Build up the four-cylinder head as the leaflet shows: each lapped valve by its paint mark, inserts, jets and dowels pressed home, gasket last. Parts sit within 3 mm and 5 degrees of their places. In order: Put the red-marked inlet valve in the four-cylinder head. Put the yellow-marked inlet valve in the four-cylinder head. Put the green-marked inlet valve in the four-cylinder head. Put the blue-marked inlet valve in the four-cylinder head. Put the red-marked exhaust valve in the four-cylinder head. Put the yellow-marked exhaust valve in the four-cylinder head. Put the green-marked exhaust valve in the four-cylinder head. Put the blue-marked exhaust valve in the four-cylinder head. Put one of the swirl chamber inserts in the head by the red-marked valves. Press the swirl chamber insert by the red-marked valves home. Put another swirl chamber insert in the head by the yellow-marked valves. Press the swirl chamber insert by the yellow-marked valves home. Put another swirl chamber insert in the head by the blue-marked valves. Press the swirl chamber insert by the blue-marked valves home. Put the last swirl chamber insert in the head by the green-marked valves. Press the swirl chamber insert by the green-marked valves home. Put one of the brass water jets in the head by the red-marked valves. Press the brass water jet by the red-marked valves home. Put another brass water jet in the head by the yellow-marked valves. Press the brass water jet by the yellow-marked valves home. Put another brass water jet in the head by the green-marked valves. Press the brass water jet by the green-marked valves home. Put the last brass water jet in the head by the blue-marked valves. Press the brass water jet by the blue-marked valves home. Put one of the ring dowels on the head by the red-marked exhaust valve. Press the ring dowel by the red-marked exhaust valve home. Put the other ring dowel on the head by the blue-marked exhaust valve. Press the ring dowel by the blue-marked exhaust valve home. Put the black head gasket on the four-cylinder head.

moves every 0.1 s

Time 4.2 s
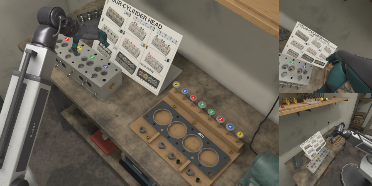C554 R453739473500600499587501550093t515490622i521603619m504605623r487605619l472601598e425700435

R502500500
R502497500
R501491499e499492501
R501484499e500484500
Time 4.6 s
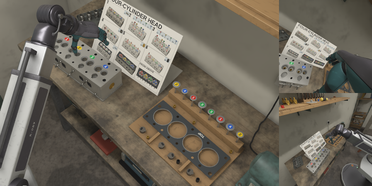C554 R453736473500600499587500550093t515490622i521603619m504605623r487605619l472601598e425699435

R502477500e500477500
R502474500e500475501
R502478499e500479501
R502480499e500480500
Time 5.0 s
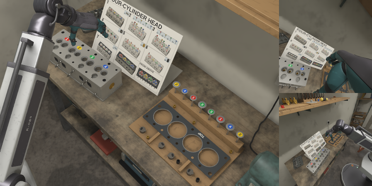C554 R453726473500600499587500550093t515490622i521603619m504605623r487605619l472601598e425689435

R502480500e500479500
R501477500e500477501
R501478499e499478500
R502485499e500484500
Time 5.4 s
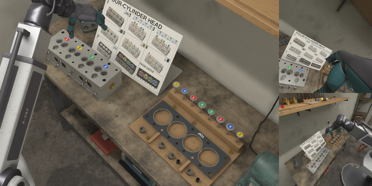C554 R453717473500600499587500550093t515490622i521603619m504605623r487605619l472601598e425679435

R502493500
hold
hold
hold
hold
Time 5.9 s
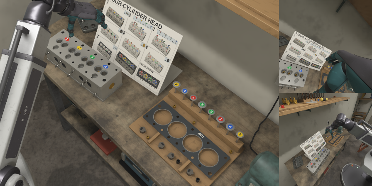C554 R453716473500600499587500550093t515490622i521603619m504605623r487605619l472601598e425678435

hold
B495505500
B488513500
B481519500
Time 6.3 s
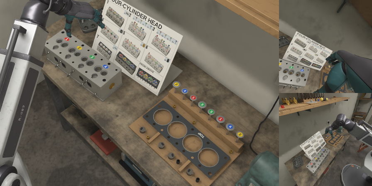C554 R451716474500600499587501550093t515490622i521603619m504605623r487605619l472601598e422678436

B480520500
B485516500
hold
hold
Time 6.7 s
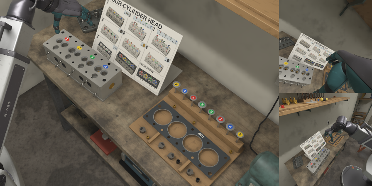C554 R441716477500600499587500550093t515490622i521603619m504605623r487605619l472601598e414678438

hold
hold
hold
hold
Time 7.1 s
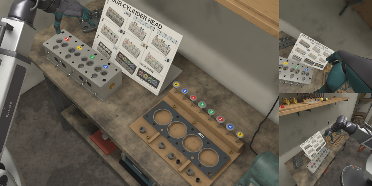C554 R442716477500600499587500550093t515490622i521603619m504605623r487605619l472602598e413677438

hold
hold
Rm500499500
Ri498500500m500485501r500493502l500498501
Ri496500500m500461494r500464501l501481507
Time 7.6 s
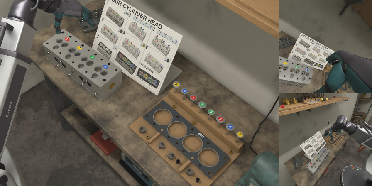C554 R442716477500600499587500550093t515490622i521603619m504602623r487604620l472601599e413677438

Ri495500500m501442477r501442485l504457503
Rm502449466r503439464l509440482
Rm502470470r504461462l509451468
Ri499500500r503483472l507474470
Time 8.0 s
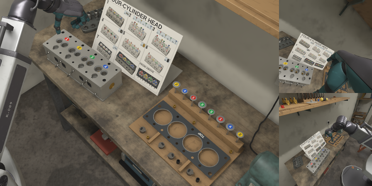C554 R442716477500600499587500550067t515490622i516603619m506540593r490536592l479540588e413677438

Rm501497493l503492483
hold
R507500498t500504500i500497501r500500497
R515499495t500508500i500494502l501500499
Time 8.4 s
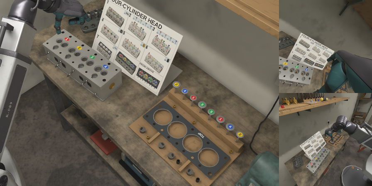C554 R442716477500600499587500550065t515490622i516603619m506537587r491531580l481532572e414677438

R527503490501500501500t500510500i500491503
R538509486t500510499i499490502
R546515483501500501500t500510496i499490497
R548517483502500500500t500511489i500490492
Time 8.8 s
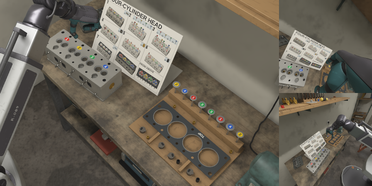C554 R454719472499600500587501550048t515502622i515592621m507537587r491532579l482532571e426680433

R549518483502500500500t500510487i500490487
R550520482502500500500t501510489i501490487
R549521482502500501500t501506494i501496493
R549522482502501501500t501505497i501497496
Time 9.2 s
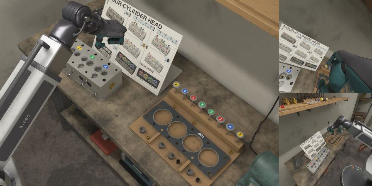C554 R477728464497600503586501550026t516516608i516579607m507537587r491532579l482532571e443688426

R549521483502501500500t500504499i500498500m500499500r500500499
R549521482502500500500t500511498i501489497m500498497r500499496l501499497
R548522482502500500500t500501499i500499499m499500500r500500499l501500500
R548523483502500500500t501505498i501494497m500500499r500499499l501500499
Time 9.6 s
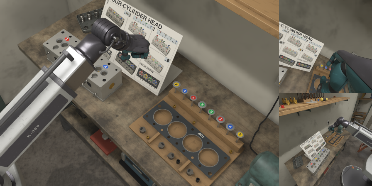C554 R498738457495600506587501550015t516524606i517572605m506535585r491531577l482532569e461695420

R548523483502500501500t500495500i499504500m500501502r500500501l500501502
R548523483502500501500
R548523483502501500500
R548524483502501500500
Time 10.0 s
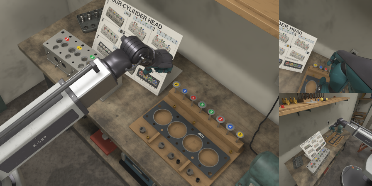C554 R515746450494599509586501550021t516520606i517575605m506536587r491531578l482532570e479703413

R548524483502500500500i500501500
R547524483502500501500
R547524483502500501500
R547525483502500500500
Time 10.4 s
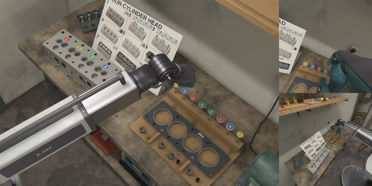C554 R538758442492599512586501550022t516519606i517577605m506536587r491531578l482532570e498712407

R547526483502501500500
R547526483502501500500
R546526484502500500500
R546527484502500501500
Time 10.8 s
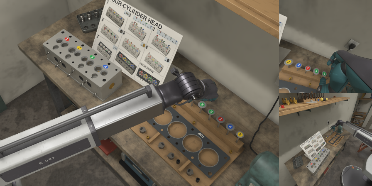C554 R557770435491598515587500550022t516519606i517577605m506536587r491531578l482532570e517722401

R544528484
R542530485501500500500
R535529487501500500500
R526526491
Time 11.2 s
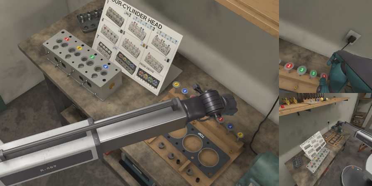C554 R575782429489598517586501550022t516519606i517577605m506536587r491531578l482532570e534732395

R516520495501501500500
R507513497
R502507498
hold
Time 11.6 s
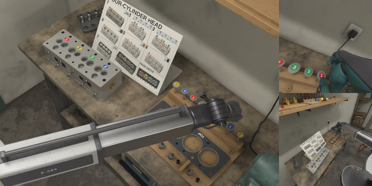C554 R579788427489598518587501550022t516519606i517577605m506536587r491531578l482532570e538738394

hold
hold
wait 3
R500508500
R499515500
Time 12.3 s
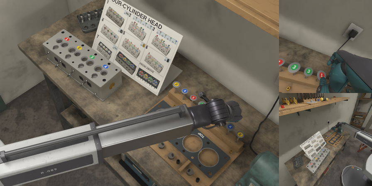C554 R579790427489598518587500550022t516519606i517577605m506536587r491531578l482532570e538739394

R499517500
R499515500
R500511500
R501506500
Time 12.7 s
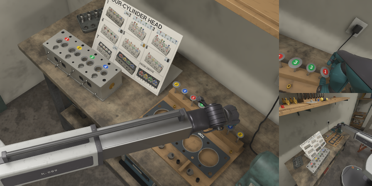C554 R578796428489598518587500550022t516519606i517577605m506536587r491531578l482532570e538745394

R501503499
R500501499
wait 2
Rt500501499i500498500
Rt501504498i501495500
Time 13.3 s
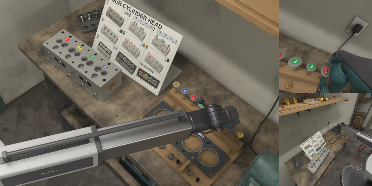C554 R578797427489598518587500550022t516519606i517577605m506536587r491531578l482532570e538745394

hold
Rt501504499i501495500
Rt500505500i500495500
Ri500495500
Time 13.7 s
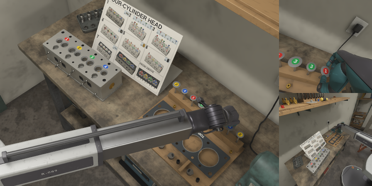C554 R578797427489598518587500550014t517524604i518570605m506536587r491531578l482532570e538745394

Rt500503500i500495500
Rt500500499i500498499m500500499r500500499l501500500
Rt500502499i500496498m500498496r500499496l501499497
Rl502499496
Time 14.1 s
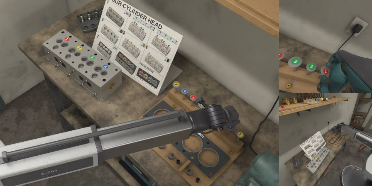C554 R578797427489598518587500550013t517525604i517569605m506536586r491531578l482532570e538745394

Rt501505499i501496499m500498496r500499496
Ri501496499m500498496r500499496l502499496
Rm500498496r500499496l501499496
Ri500496499m500499496r500499496l501499496
